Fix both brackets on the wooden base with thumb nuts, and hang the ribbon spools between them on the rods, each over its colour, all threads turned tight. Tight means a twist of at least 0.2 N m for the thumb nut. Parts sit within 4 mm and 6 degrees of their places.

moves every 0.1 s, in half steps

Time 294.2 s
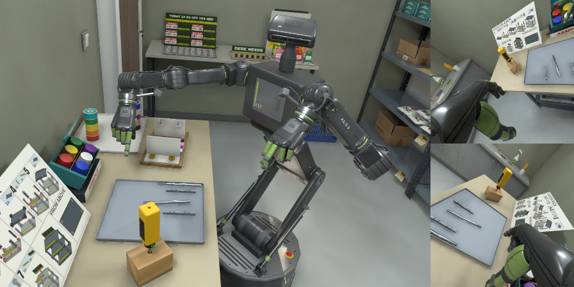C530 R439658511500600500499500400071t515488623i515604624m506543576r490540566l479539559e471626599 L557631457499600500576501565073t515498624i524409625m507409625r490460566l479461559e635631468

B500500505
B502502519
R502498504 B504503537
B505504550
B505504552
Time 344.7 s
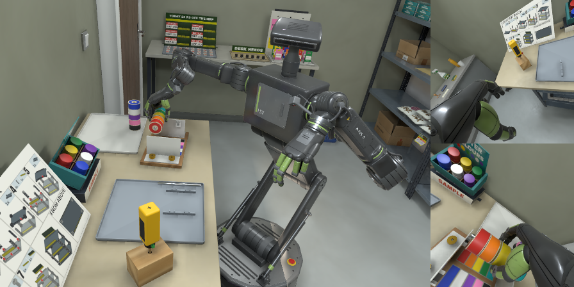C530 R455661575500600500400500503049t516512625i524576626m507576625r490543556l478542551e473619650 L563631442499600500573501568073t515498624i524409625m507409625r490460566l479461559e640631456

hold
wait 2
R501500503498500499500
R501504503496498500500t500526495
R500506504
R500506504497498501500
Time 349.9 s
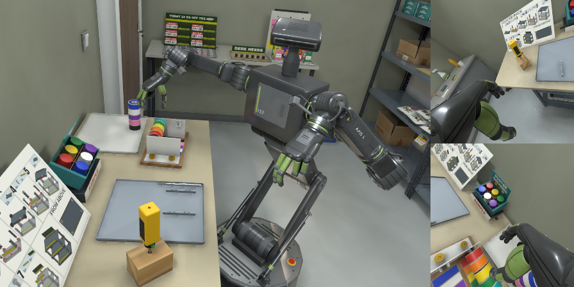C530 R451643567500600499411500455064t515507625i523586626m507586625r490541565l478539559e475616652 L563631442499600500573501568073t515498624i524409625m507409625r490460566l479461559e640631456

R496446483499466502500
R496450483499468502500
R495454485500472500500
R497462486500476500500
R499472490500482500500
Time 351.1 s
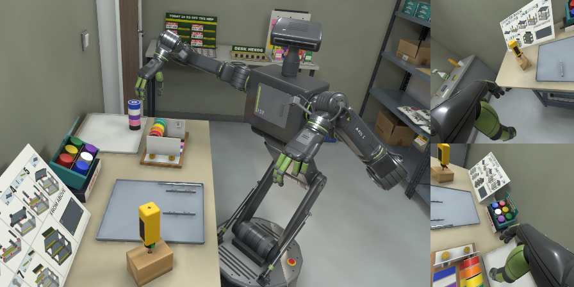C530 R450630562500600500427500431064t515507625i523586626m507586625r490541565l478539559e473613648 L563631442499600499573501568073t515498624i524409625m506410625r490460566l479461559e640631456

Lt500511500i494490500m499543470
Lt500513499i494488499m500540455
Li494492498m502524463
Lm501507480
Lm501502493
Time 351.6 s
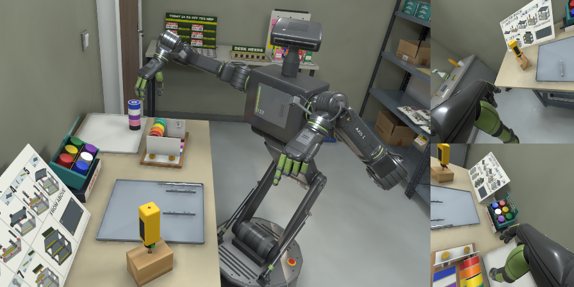C530 R450630562500600500427500431064t515507625i523586626m507586625r490541565l478539559e473613648 L563631442499600500573501568070t515511623i515397624m506456579r490460566l479461559e640631456

Li500498499m500500495
hold
B501501495
B504505481
B507509463
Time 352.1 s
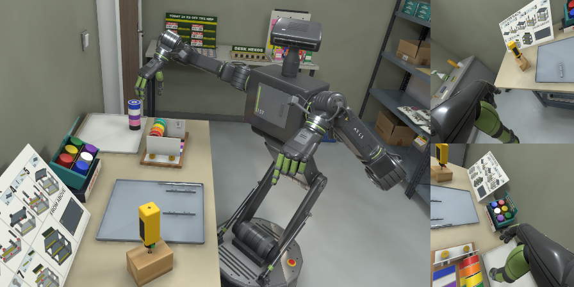C530 R450630564500600500426500433064t515507625i523586626m507586625r490541565l478539559e475613650 L560631442499600499575501566069t515512623i515399625m506456575r490460566l479461559e638631454

B511512448
B513514440
B513515438
B511513444
B508510457
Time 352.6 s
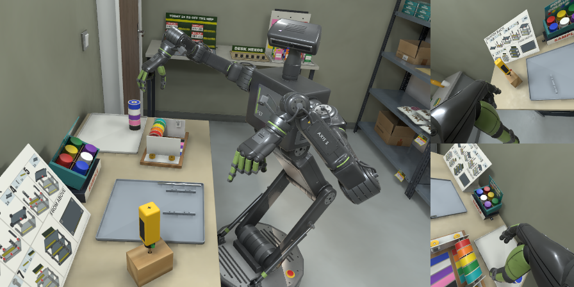C530 R449630583500600500413500450064t515507625i523586626m507586625r490541565l478539559e492613663 L532631440499600500587501549069t515512623i515399625m506456575r490460566l479461559e610631437

B505506474
hold
hold
hold
hold
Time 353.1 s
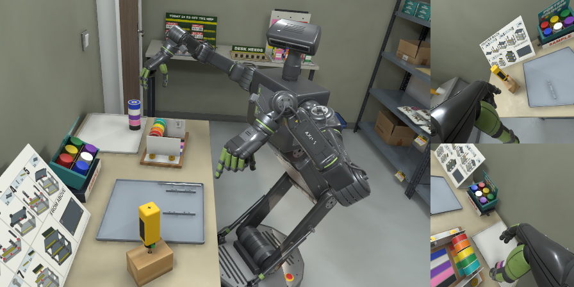C530 R450630589500600499411500454064t515507625i523586626m507586625r490541565l478539559e496613665 L526631442499600500589501545069t515512623i515399625m506456575r490460566l479461559e604631434

hold
hold
hold
hold
hold
hold
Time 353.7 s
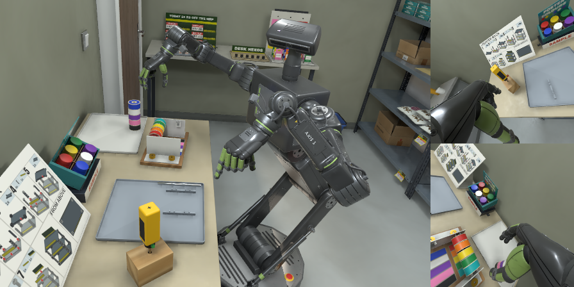C530 R450630588500600500411500454064t515507625i523586626m507586625r490541565l478539559e496613665 L526631442499600500589501545069t515512623i515399625m506456575r490460566l479461559e604631434

hold
hold
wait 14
L496490507500506500500t500496501i500501500
L487486516500514500500t500492502i500503501m500500499
L477502528500526500500t500488503i500507502m500500497r500500498l500500499
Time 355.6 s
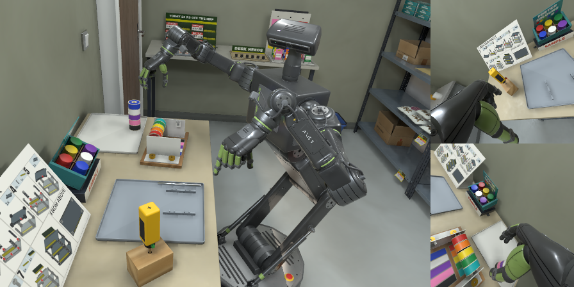C530 R450630588500600500411500454064t515507625i523586626m507586625r490541565l478539559e496613665 L524630444499600500592501539062t515507624i515403626m506456574r490460566l479461559e602631434

L467524536500534500500t500496501i500498500m500500499r501500500l500500501
L463536538500538500500t500493501i500503500m500500499r500500499l500500499
L463538538500538500500t500490501i500508501m500500497r500500497l501500497
L463536538499538502500t500488501i500510501l501500497
L464536541499538502500t500507499i500491498m500500502r500500502l500500501
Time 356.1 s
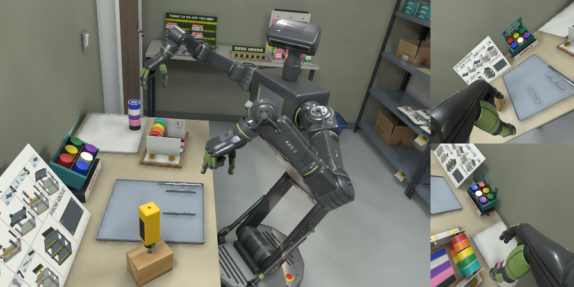C530 R450630588500600500411500454064t515507625i523586626m507586625r490541565l478539559e496613665 L513640454499600500600501504042t515493626i516416629m506456570r490460563l479461557e595637436

L464536541500538500500t500506499i500489498m500500503r500500503
L463536538500538500500t500512498i499486497m500500504
L463538538500538500500t500500499i500496499m500500501
L463536538500538500500t500493500i500502500m500500498r500499498l500499498
L463536538500538500500t500487501i500507501m500500497r500500497l501500497
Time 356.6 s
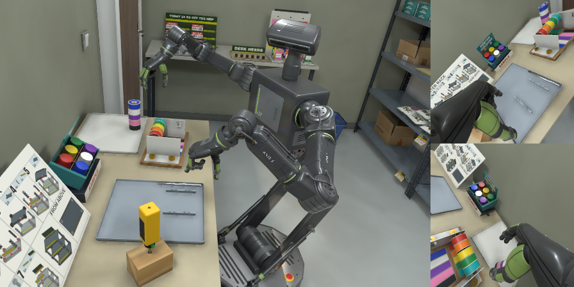C530 R450630588500600500411500454064t515507625i523586626m507586625r490541565l478539559e496613665 L503650465500600500595500468051t515498625i516409628m506456573r490459565l478461558e586643439

L463536538500538500500t500505499i500494498m500500501r500500501l500500501
L465538539500538500500r500500502l500500502
L465536539501538503500i500489498m500500502r500500502l500500502
L463536538501538503500i500492498m500500501
L463536538500538500500
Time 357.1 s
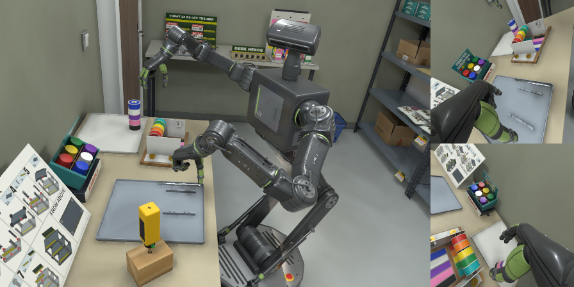C530 R450630588500600500411500454064t515507625i523586626m507586625r490541565l478539559e496613665 L492661475500600500577500437060t515505624i516403626m506457574r490460566l479461559e575648444

L463536538500538500500
L463536538500538500500
L465536539500538500500
L465536539499538502500
L464536537499538502500
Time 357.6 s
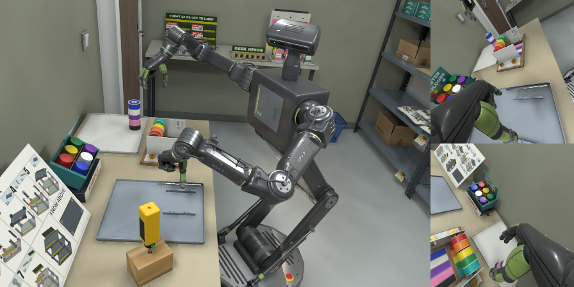C530 R450630589500600500411500454064t515507625i523586626m507586625r490541565l478539559e496613665 L482671486500600500550500413060t515505624i516404626m506457574r490460566l479461559e561650453

L464534537500538500500
L466534538500538500500
L466536538499536502500
L469532533499532502500
L474530529500528500500
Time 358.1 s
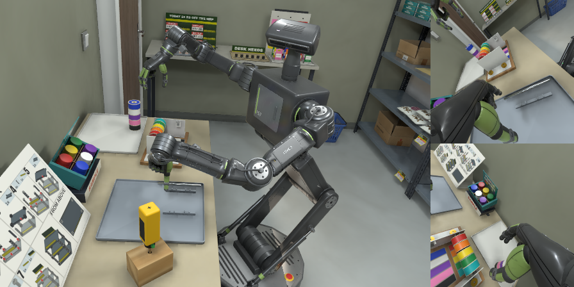C530 R450630589500600500411500454064t515507625i523586626m507586625r490541565l478539559e496613665 L472681496501600500519500402060t515505624i516404626m506457574r490460566l479461559e546649465

L485530516500518500500
L494530506499508502500
L502520501
hold
hold
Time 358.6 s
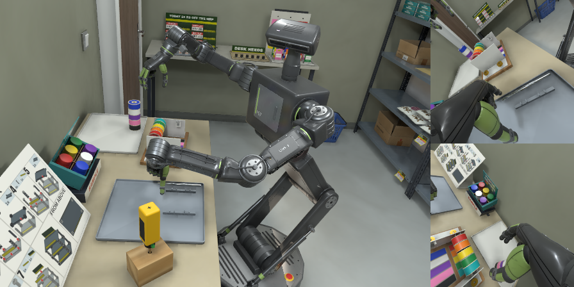C530 R450630588500600500411500454064t515507625i523586626m507586625r490541565l478539559e496613665 L470686497500600500513500401060t515505624i516404626m506457574r490460566l479461559e543649470

hold
hold
L501498498
L501502498502502501500
L500506500
L500508500
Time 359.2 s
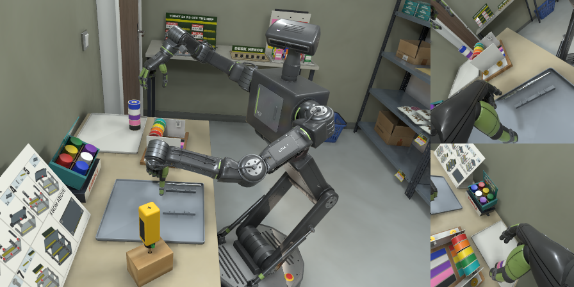C530 R450630589500600499411500454064t515507625i523586626m507586625r490541565l478539559e496613665 L470687497500600500512500401060t515505624i516404626m506457574r490460566l479461559e542649470

L501508498
L501508498
L501508498
L502506501
L502506501
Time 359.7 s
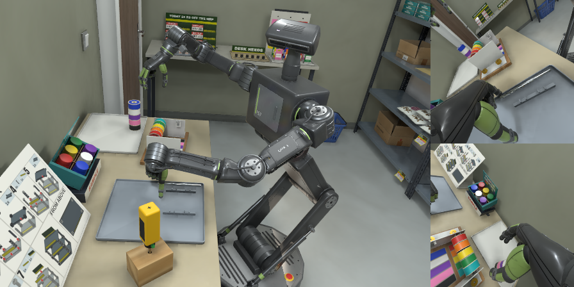C530 R450630589500600500411500454064t515507625i523586626m507586625r490541565l478539559e496613665 L469690497500600500512500401060t515505624i516404626m506457574r490460566l479461559e542650471

L503504499
L503504499
L503504499
L503504499
L503504499
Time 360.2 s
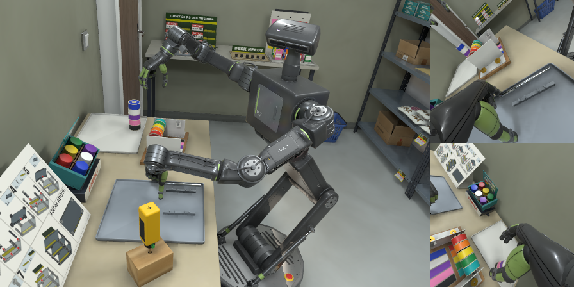C530 R450630589500600499411500454064t515507625i523586626m507586625r490541565l478539559e496613665 L469692497500600500512500401060t515505624i516404626m506457574r490460566l479461559e542650472

L503504499
L503504499
L503504499
L503498499
Li499496498
Li499495497
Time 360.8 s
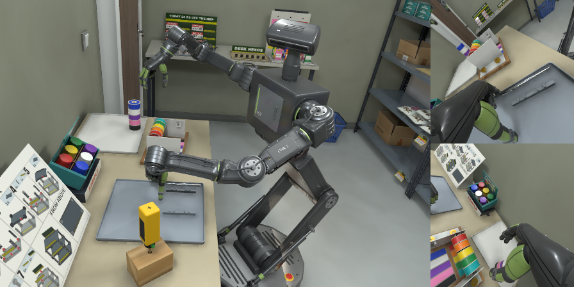C530 R450630589500600499411500454064t515507625i523586626m507586625r490541565l478539559e496613665 L469692497500600501512501401060t515505624i515403626m506457574r490460566l479461559e542651472

Li499494497
Li500494497
Li500494496
Li500493496
L504498500i500493495
L504498500497500501500i500498500
